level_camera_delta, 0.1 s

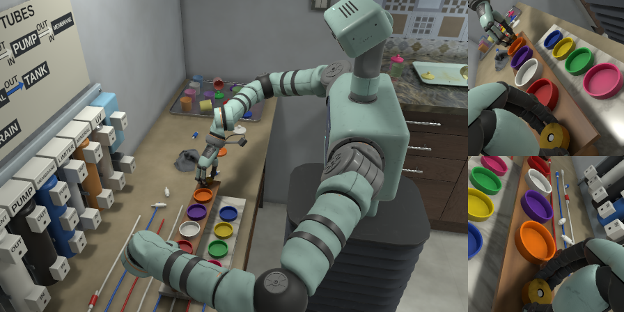R -82 772 933, 1 100 1, -64 1 -77, 22, tips 13 23 104, 20 58 105, 5 57 104. L -151 772 585, 0 100 0, -14 0 -99, 22, tips 12 -23 104, 20 -57 105, 5 -57 105. Base. Camera 1727, 0 59 81, 100 0 0

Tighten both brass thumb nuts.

R499500499499554500485t503519493i498489497m500491497 L501500502500553500485t502478493i499511497m500511496 B500500500
